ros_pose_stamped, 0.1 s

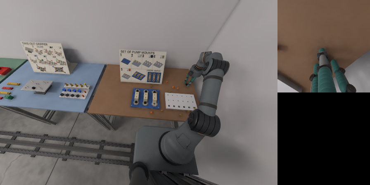R 635 -257 877, 1 0 -100, 100 -1 1, 34. Base. Head 5 56. Camera 10 175 1585, 56 5 -83, 9 -100 0
pose: {position: {x: 0.6350, y: -0.2566, z: 0.8767}, orientation: {x: 0.710, y: 0.704, z: 0.003, w: 0.001}}
gripper: {position: 0.0338}
base: {forward: 0.0000, left: 0.0000, turn_left: 0.000}
head: {pan: 0.086, tilt: 0.977}

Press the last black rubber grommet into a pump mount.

pose: {position: {x: 0.6346, y: -0.2570, z: 0.8717}, orientation: {x: 0.710, y: 0.704, z: 0.003, w: 0.001}}
